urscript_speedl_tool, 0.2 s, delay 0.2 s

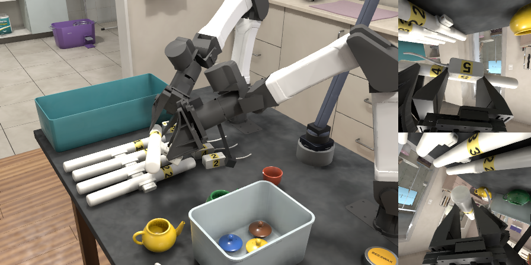R -107 505 911, -37 53 -76, 86 51 -7, 29. L -62 501 804, -91 38 -17, 7 -25 -96, 59. Camera 629, 0 49 87, 100 0 0

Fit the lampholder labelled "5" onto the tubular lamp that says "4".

speedl(in_tool([0.000, 0.000, 0.000, 0.00, 0.00, 0.00]), a=5) # right
rq_move(191) # right
speedl(in_tool([-0.002, 0.003, 0.004, -0.01, 0.11, -0.02]), a=5) # left
rq_move(88) # left
